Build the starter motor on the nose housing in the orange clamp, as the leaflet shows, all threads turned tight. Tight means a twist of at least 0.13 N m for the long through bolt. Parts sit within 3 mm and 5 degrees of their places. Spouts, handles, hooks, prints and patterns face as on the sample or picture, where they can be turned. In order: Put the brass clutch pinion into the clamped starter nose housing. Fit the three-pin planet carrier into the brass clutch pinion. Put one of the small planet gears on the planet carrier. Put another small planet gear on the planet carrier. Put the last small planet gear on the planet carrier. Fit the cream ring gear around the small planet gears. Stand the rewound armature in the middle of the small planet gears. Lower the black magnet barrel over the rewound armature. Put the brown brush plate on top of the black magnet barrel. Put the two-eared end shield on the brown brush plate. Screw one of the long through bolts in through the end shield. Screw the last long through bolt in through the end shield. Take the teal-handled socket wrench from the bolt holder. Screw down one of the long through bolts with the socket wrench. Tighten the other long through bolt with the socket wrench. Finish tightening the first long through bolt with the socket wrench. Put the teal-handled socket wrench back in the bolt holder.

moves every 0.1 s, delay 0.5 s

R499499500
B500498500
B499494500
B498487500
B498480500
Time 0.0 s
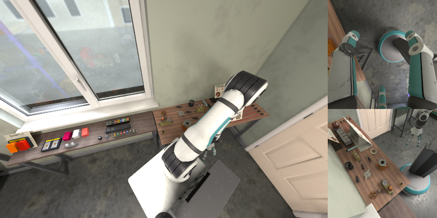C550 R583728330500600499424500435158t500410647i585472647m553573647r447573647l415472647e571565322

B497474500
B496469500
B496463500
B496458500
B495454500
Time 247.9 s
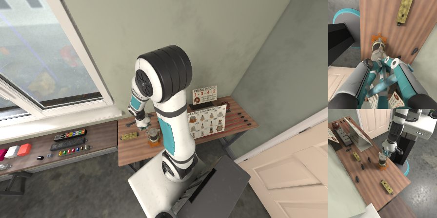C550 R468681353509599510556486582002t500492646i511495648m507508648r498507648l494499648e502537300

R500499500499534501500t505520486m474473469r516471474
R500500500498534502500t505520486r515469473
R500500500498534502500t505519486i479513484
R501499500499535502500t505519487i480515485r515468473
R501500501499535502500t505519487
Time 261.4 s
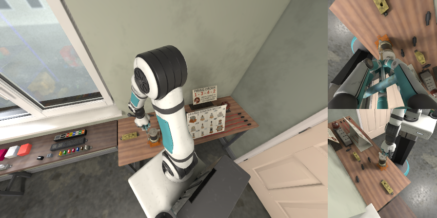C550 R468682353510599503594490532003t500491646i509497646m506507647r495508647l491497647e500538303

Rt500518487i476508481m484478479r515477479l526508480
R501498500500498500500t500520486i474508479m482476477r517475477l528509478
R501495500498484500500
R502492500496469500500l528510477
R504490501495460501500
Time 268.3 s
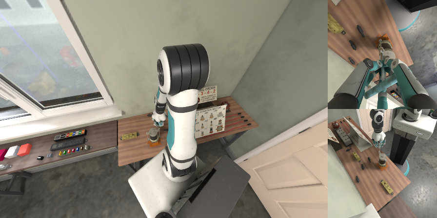C550 R492682360490599498404490474002t500491646i508496646m506507647r495508646l492498646e513537304

R502499500500508499500
R501499500501512499500
R501499500501517498500
R501499500500516498500i476512480m481475475
R501499500500511499500
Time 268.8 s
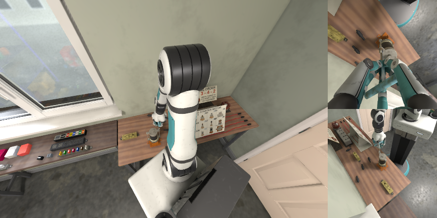C550 R492682360489599500401489489002t500491646i508496646m506507647r495508646l492498646e513536303

R502499500501508499500
R502499500501508499500
R501499500500508498500
R501499500500508498500
R501499500500508499500
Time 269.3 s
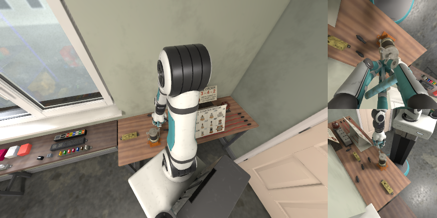C550 R492682360489599502401489510002t500491646i509497646m506507647r495508646l492498646e513536302

R502499500500508499500
R502499500500508498500i476513480m480475475r515473476l528506479
R501499499500508498500
R501499499500508498500
R502499500500509499500
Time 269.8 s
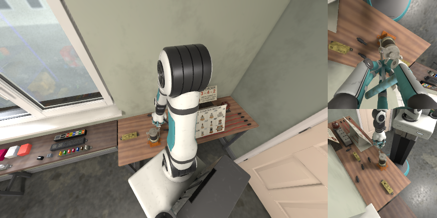C550 R492682360489599503403489521002t500491646i509497646m506507647r495508646l492498646e513536301

R501499500500513499500
R501499500500518498500
R501499500500520498500
R501499500500521499500
R501499500500521499500
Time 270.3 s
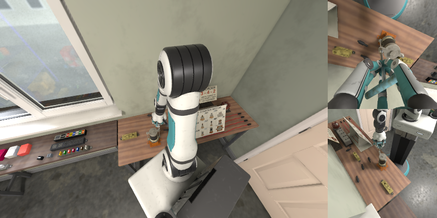C550 R492682360490599505406489533002t500491646i509497646m506507647r495508647l492498646e513536301

R501499500499521499500
R501499499499517498500t500518488i476514480l528505479
R501499499499512498500
R501499500499509499500
R502499500499508499500
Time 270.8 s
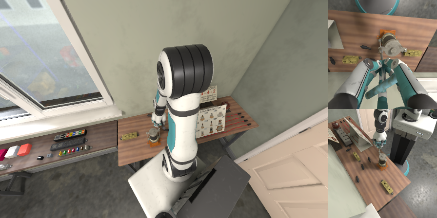C550 R492682360492599508422489561002t500491646i509497646m506507647r495508647l492498646e513536300

R502499499499508498500
R501499499499509498500
R501499500498509499500
R501499500498508499500i477515480m479475474r515472475
R501499499499508499500
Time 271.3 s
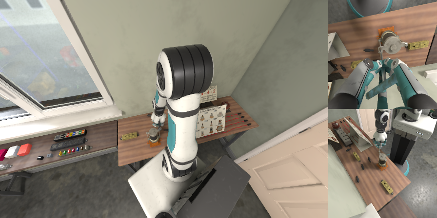C550 R492682360493599509435488575002t500492646i509497646m506507647r495508647l492498646e513535299

R501499499499509498500
R501499500498509498500
R501499500498509499500
R501499499499509499500
R502499499499509499500
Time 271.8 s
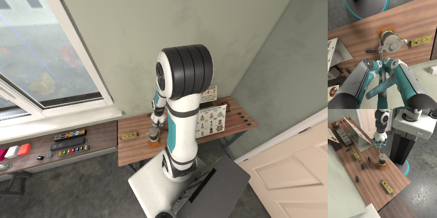C550 R492682360494599510444488582002t500492646i509497646m506508647r495508647l492498646e513535299

R501499500498509499500
R501499500498509499500
R501499500498508499500
R501499499497509498500
R501499499497510498500i477516480m479475473
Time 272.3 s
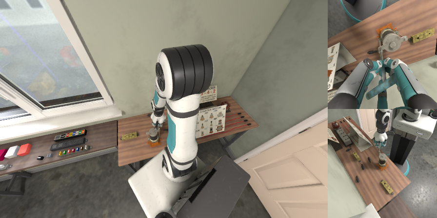C550 R492682360496599511455488588002t500492646i509497646m506508647r495508647l492498646e513535299

R501499500498509499500
R501499499498509499500
R501499499498509499500
R501499500500500500500
hold
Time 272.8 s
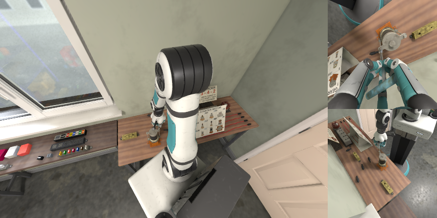C550 R492682360498599511466489593002t500492646i509497646m506508647r495508647l492498646e512536299

R501499500498500499500
hold
hold
R501499500499508500500
R501499500499513500500
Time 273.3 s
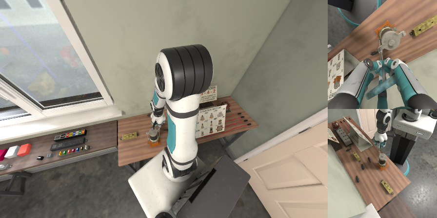C550 R492682360497599512469487594002t500492646i509498646m506508647r495507647l492498646e512535298

R500499499498515499500t500517489i477516480m478475473
R501499500499501499500
R501499500499496500500
hold
hold
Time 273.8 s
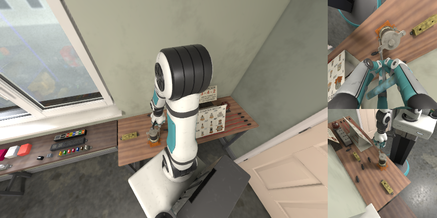C550 R492682361498599512476488596003t500492646i509497646m506508647r495508647l492498646e512535299

hold
R501499500499503500500
R501499500499509500500
R500499500499516500500
R500499500499520499500
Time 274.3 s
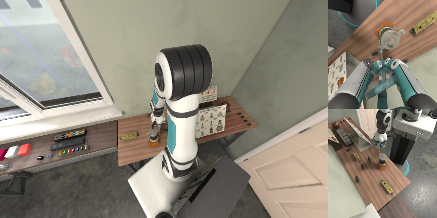C550 R492682361498599512476488596002t500492646i509498646m506508647r495508647l492498646e512535299

R500499499498521499500
R500499499498517500500
R501499500499501499500
Rt500515489i479517480m478474472r516471473l528503479
hold
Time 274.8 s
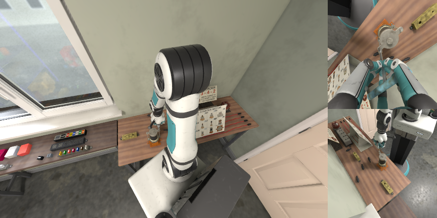C550 R492682361500599513493487599003t500492646i508497646m506508647r495508647l492498646e512535299

R501499500498502500500
R501499500
hold
R500499501497493500500
R501499503495481500500
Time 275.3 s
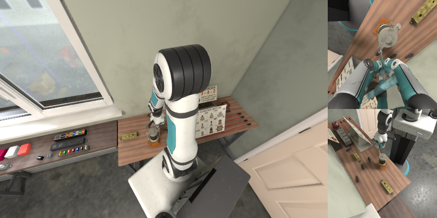C550 R492682361502599513499487599003t500492645i509498646m506508647r495508647l492498646e512536299

R501495503496481500500t500516490i478515481l527506480
R501491502
R501490500i477512481m479474472r518474474l526508479
Rt500517489l526510479
R501499499500500500500i477510482m481473472l526511479
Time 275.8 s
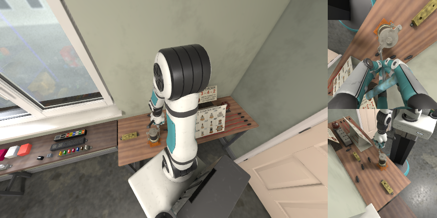C550 R492682361500599510486490598002t500491646i509499646m505508647r494507646l492497646e512536300

hold
R501499500500499500500r520475474l525511479
R501494501500494500500
R502488502500488499500i477509481m482472472l525512479
R507490507500483498500
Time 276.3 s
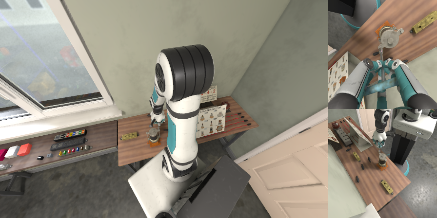C550 R492679362499600509478491597002t500491646i509500646m503509646r493506646l492496646e513535298

R512498513500479498500
R518507521499477498500i476509482r520475474l525512479
R522513528499476498500
R526519533499476497500
R529522536499475497500i476508482m482472473l525513479
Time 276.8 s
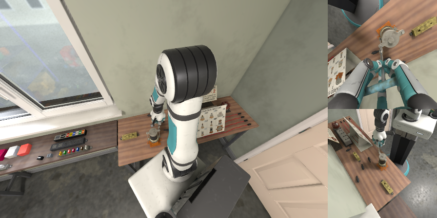C550 R493676363499600509463492592002t500491646i509500646m504508646r494506646l492497646e514535296

R531524538499474498500
R531524538500473498500
R531524538500473497500
R531524538499473497500t499517489i476507481r521476474l525513479
R531524538499473498500
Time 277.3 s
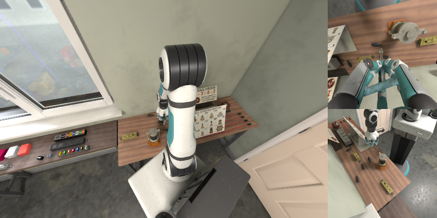C550 R504684378500600506426496568002t500491646i509499646m504508646r494507646l492497646e514540314

R531524537500473498500
R530523536500474498500
R529523535499475498500
R526523532499475498500
R521522526500476499500
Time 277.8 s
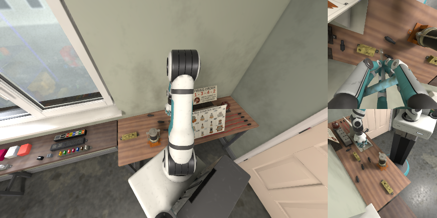C550 R521698398501600503403500524002t500491646i509499646m505508646r494507646l492498646e520553336

R515518518500478499500
R509514510500480499500
R504508504500486499500t499517489i475507481m482472473
hold
hold
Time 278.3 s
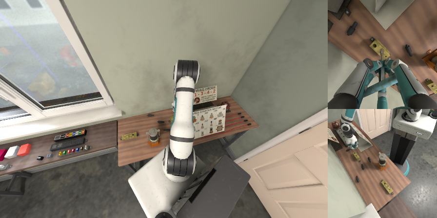C550 R535711416501600502402502478002t500491646i509498646m505508646r494507646l492498646e527569350

hold
hold
hold
R499498498
hold
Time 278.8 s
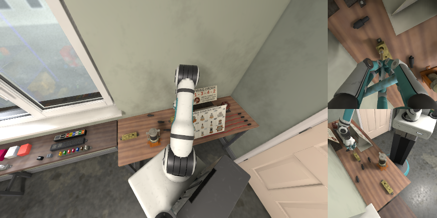C550 R537715419502600501409503459002t500491646i509498646m505507646r494507646l492498646e528574354

hold
Rt499517489i475506481r521477475
hold
hold
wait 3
Rt499518488l525512479
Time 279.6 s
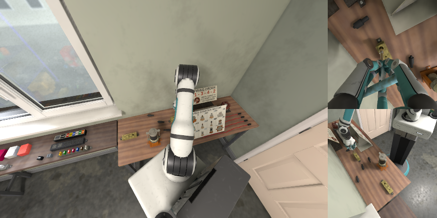C550 R537715419502600501409503459002t500491646i509498646m505507646r495507646l492498646e528574354

R500499499500501499500
R500499499500502499500
R500500499500503499500
R500500499501503499500
R500500499501503499500
R500499499500503499500
R500499498500503498500
R499500498501503498500
